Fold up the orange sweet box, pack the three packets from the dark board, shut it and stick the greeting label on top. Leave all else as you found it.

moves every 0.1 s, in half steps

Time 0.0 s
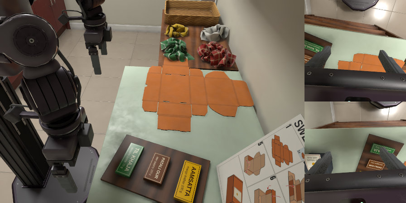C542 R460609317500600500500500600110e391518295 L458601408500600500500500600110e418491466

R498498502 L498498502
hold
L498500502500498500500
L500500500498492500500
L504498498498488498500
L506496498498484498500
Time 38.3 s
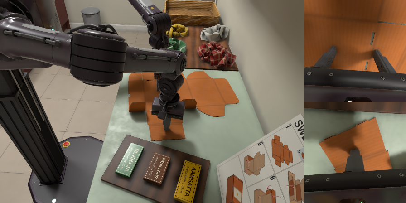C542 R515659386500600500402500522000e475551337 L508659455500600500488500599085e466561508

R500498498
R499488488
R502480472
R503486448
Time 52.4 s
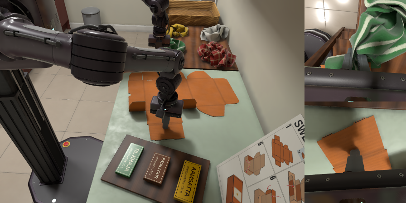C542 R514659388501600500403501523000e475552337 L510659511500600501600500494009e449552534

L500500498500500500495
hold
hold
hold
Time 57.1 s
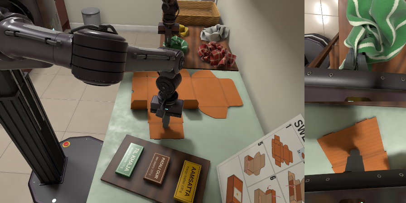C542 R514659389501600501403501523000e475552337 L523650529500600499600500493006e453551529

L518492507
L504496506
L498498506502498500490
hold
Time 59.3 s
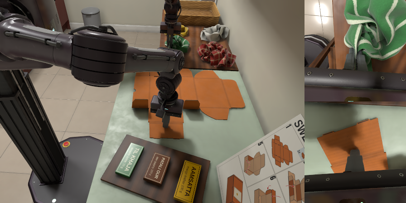C542 R514659389501600502403501523000e475552337 L526651533500600498600500493004e455555526

R500500498500500500500 L498498496500500500500
L498498492
hold
R498500500
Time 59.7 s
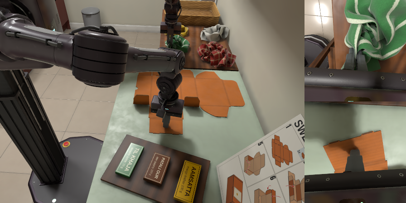C542 R515659389501600501403500523000e475552337 L526651533500600499600500493004e455555527

hold
hold
R498506500
R498510500
R498516500
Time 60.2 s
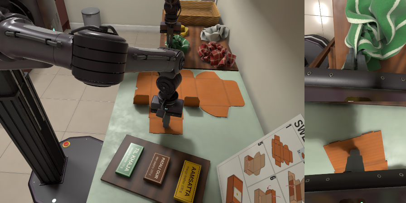C542 R515659389501600501403501523000e475552337 L526651533500600498600500493004e455555527

R498520500
R498522500 L500498506
L501498514
L501498516
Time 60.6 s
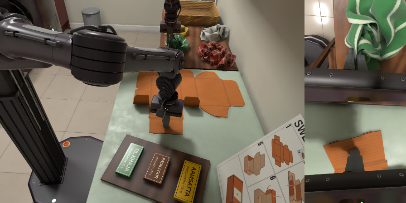C542 R515659389501600501403501523000e475552337 L526650535500600498600500493004e456555526

L503498518502498500500
L503496518
L501496518502500500500
L501496520
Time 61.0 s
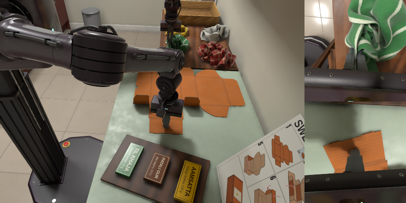C542 R515659389501600501403501523000e475552337 L526650538500600498600499493004e456556525

L501496522
L500494526504498500500
L500494530
hold
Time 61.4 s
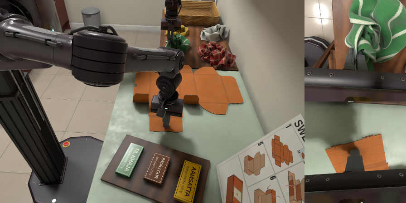C542 R515659389501600501403501522000e475552337 L527649542500600499600500493004e457556524

R500500502500500500510 L498500496500500500500
R500500502502500500505
L498498492
R498500498
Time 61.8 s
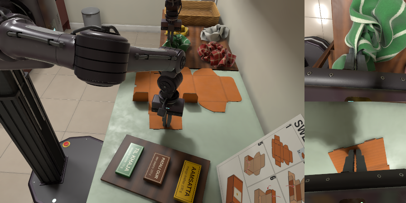C542 R515659390501600502403500522010e475552337 L527650541500600498600500493004e457556525

hold
hold
hold
R499478514500500500540
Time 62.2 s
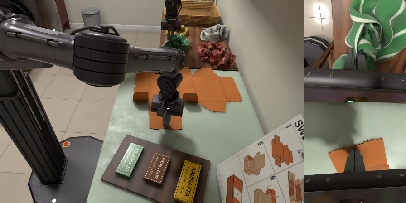C542 R515658390501600502403500523000e475552337 L527650540500600498600500493004e456556525

R500460536500498500540
R500468570498496500540
R500490598498494500540
R502500610498494500540e530506596
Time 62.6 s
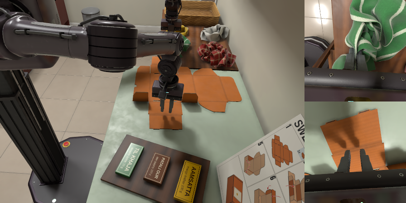C542 R516653407500600501402500519028e479551347 L527650540500600498600499493004e456556525

R502500610500494500540e524506603
R500496608500492500540
R498498604500492500500
R499510586 L494498496500500500500
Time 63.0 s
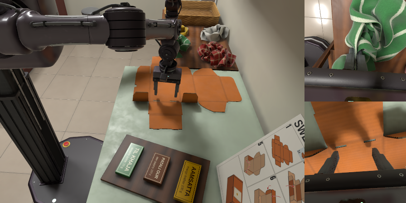C542 R516654431500600500401500514075e483553369 L527650540500600498600500493004e457555525

R502518562500498498500
R500524530
R498522506500498500500
R498518496
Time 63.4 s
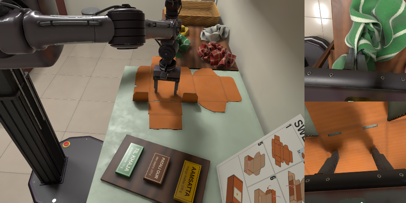C542 R516659438500600500401500513075e482557379 L527650540500600498600500493004e456555525

R498512498 L496498496
R498514498
R498518498
R498520498
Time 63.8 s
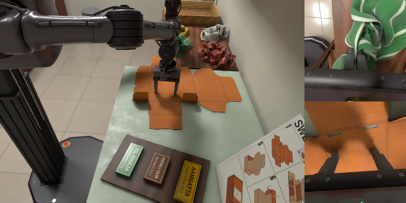C542 R516659438500600500401500513075e482558380 L527649540500600498600499493004e457556525

hold
hold
L498500500
R498520496 L498500504
